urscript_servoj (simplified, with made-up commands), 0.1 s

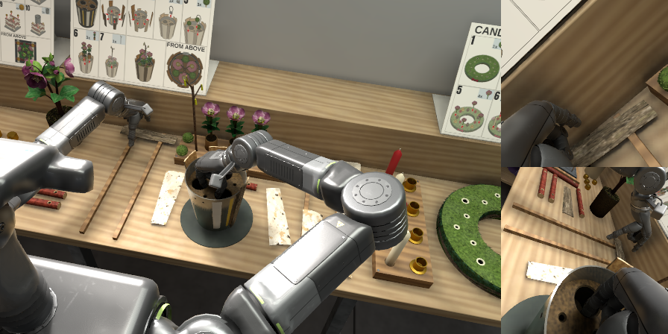R joints 111 43 -120 102 111 -35 -16, 476 -113 995, 0 0 -100, 44 90 0, 13, tips 15 27 124, 15 64 125, 7 45 63, -10 43 55, -22 42 51. L joints 69 12 -47 43 38 -60 16, 716 171 923, 0 0 -100, -100 9 0, 72, tips 15 12 123, 15 -106 124, 6 -43 74, -10 -41 66, -21 -39 60. Torso joints 327. Base. Camera -176 -280 1796, 68 8 -73, 17 -98 6
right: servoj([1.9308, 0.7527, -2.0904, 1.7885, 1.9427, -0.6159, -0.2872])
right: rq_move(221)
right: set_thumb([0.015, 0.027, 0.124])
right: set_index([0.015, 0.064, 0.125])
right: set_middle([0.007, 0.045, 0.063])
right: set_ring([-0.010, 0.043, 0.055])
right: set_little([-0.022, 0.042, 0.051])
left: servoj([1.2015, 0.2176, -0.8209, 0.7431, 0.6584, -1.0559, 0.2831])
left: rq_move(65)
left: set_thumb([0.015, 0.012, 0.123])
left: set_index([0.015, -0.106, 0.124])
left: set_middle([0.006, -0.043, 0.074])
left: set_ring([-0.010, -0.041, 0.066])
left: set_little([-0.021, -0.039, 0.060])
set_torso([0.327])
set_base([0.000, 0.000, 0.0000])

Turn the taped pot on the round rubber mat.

right: servoj([2.0059, 0.7299, -2.1731, 1.8556, 1.7260, -0.5457, 0.1055])
right: rq_move(255)
right: set_thumb([0.025, 0.057, 0.113])
right: set_index([0.020, 0.037, 0.114])
right: set_little([-0.021, 0.042, 0.051])
left: servoj([1.2038, 0.2186, -0.8208, 0.7475, 0.6581, -1.0602, 0.2848])
left: set_index([0.016, -0.106, 0.124])
left: set_ring([-0.010, -0.041, 0.065])
set_torso([0.326])
set_base([0.000, 0.000, 0.0001])
